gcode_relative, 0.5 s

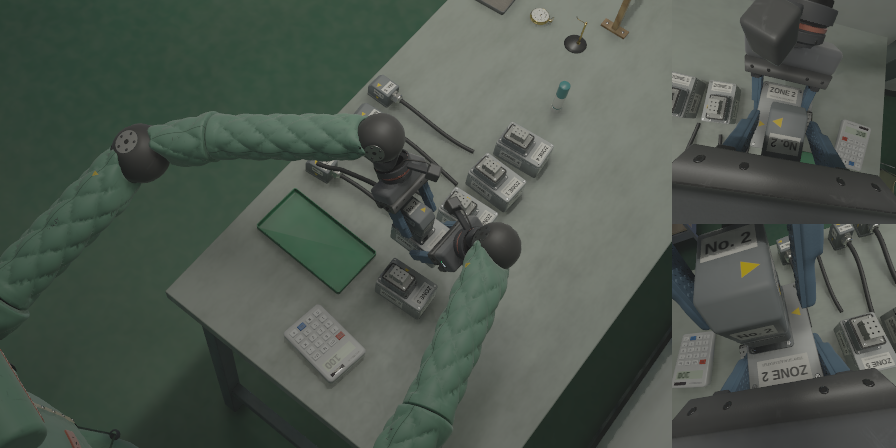R 918 -227 141, -9 63 -77, 99 14 0, 70. L 905 -198 214, 7 -51 -86, -99 -14 0, 66. Camera 209 -704 1862, 31 32 -89, 75 -66 2

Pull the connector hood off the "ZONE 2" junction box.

T1 G91 G1 X0.0 Y0.0 Z0.0 A0.0 B0.0 C0.0 S59.6
T2 G91 G1 X-0.7 Y0.0 Z-0.5 A-0.2 B0.2 C-0.1 S2.8
